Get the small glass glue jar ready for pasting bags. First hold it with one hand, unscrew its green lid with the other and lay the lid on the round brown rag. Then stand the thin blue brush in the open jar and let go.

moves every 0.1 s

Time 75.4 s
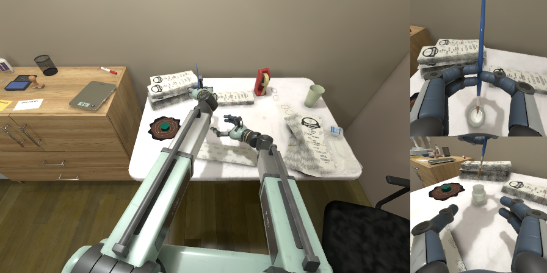C551 R518679421432526569571500570075t500453645i512546646m488545646e557653356 L493654457482541590598500519002t500511630i512492631m488492631e496626378

L499518497502500500500
L499527495502500501500
L499531493
L500532492
L501531492
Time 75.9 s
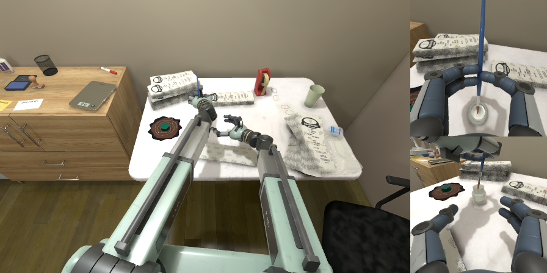C551 R518679421432526569571500570075t500453645i512546646m488545646e557653356 L492664455482539590598501519002t500511630i512492631m488492631e496635376

L501528492
L502523493
L501519494
L501515495
hold
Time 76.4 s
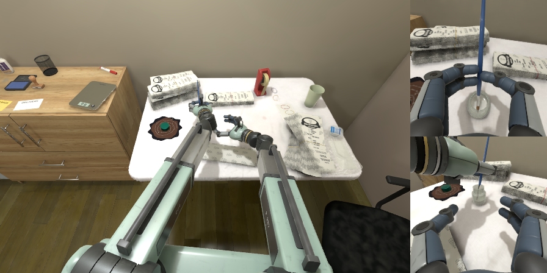C551 R519679421432526569571500570075t500453645i512546646m488545646e557653356 L493674452482539590598501519002t500511630i512492631m488492631e496644374

L500504498
hold
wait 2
Lt500497499i500503499m500502499
Lt500499500i500501500m500501500
Lt500502500i500498500m500498500
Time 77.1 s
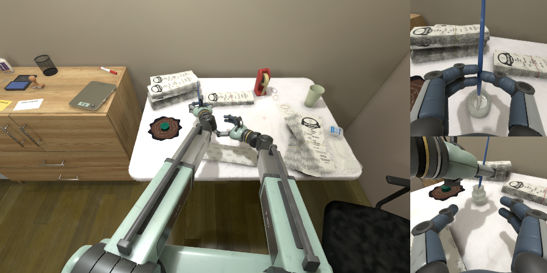C551 R519679421432526569571500570075t500453645i512546646m488545646e557653356 L493675452482539590598501519002t500512630i512492631m488492631e496645374

Lt500504500i500495500m500495500
Lt500511499i500487499m500488499
Lt500509500m500489500
Lt500506500i500492500
Lt500501500
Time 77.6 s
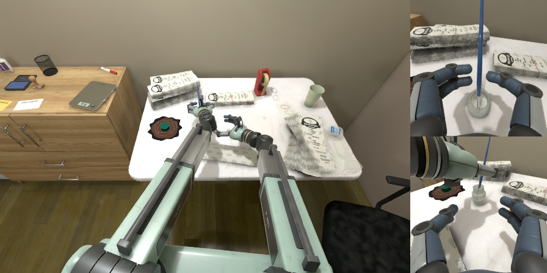C551 R519679421432526569571500570075t500453645i512546646m488545646e557653356 L493675452482539590598501519023t500521630i512481630m488481630e496645374

hold
hold
L501498496t500502500i500498500m500498500
L502494488
L504489477t500509501i500491500m500491500
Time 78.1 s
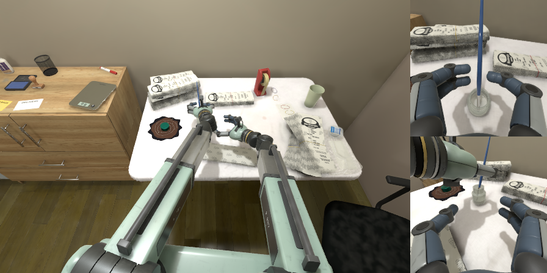C551 R519679421432526569571500570075t500453645i512546646m488545646e557653356 L493675451482539590598501519026t500522630i512479631m488479631e497644373

L506482467
L508475460t500510501i500490500m500490500
L509467457t500509504i500490505m500490505
L508466460t500505502
L506471468t500506509i500488514m500488514
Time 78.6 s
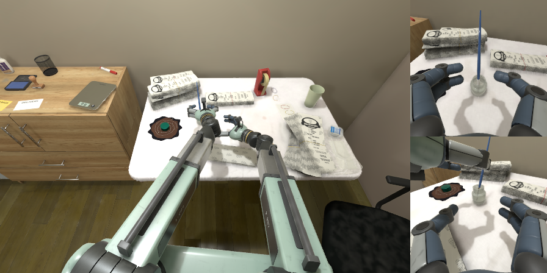C551 R518679421432526569571500570075t500453645i512546646m488545646e557653356 L496665436482539590598501519053t500535633i512465634m488465634e498635358

L504479479t500509511
hold
Li500499502
hold
hold
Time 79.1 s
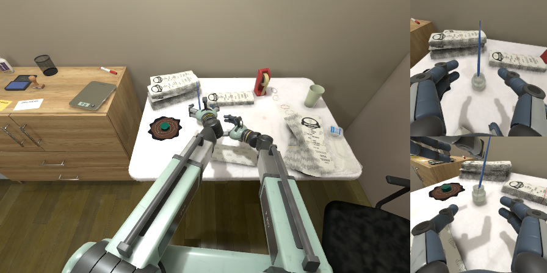C551 R518679421432526569571500570075t500453645i512546646m488545646e557653356 L497660431482539590598501519071t500544645i512457645m488456646e499631353

hold
hold
hold
hold
hold
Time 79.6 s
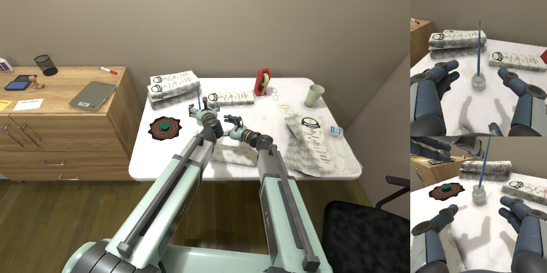C551 R519679421432526569571500570075t500453645i512546646m488545646e557653356 L497660431482539590598501519070t500544644i512457645m488457646e499631353

hold
hold
hold
hold
hold
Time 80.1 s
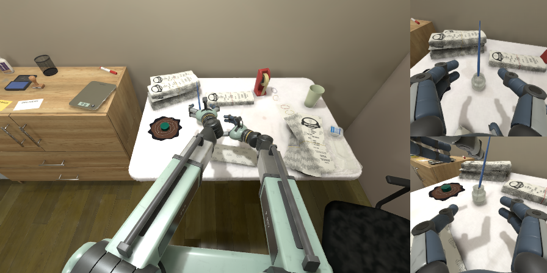C551 R519679421432526569571500570075t500453645i512546646m488545646e557653356 L497660431482539590598501519070t500544644i512457645m488457646e499631353

hold
hold
hold
hold
hold
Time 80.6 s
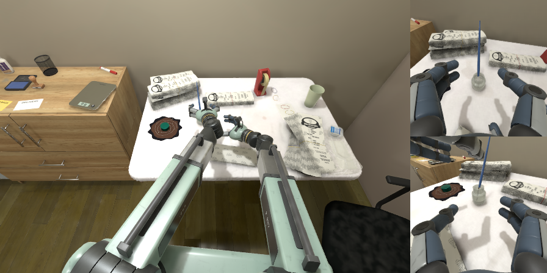C551 R519679421432526569571500570075t500453645i512546646m488545646e557653356 L497660431482539590598501519070t500544644i512457645m488457646e499631353

done
